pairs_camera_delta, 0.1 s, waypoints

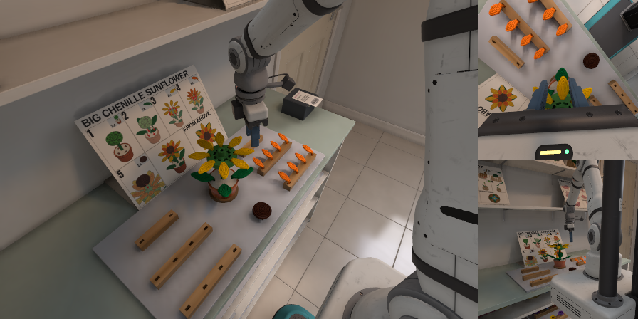R 35 -61 659, 7 69 72, 24 69 -68, 37. Base. Camera 644, 2 -70 -71

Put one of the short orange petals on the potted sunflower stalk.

position x=+9 y=-2 z=+25 rotation rx=+0.1 ry=-20.3 rz=-20.2 grip=+1
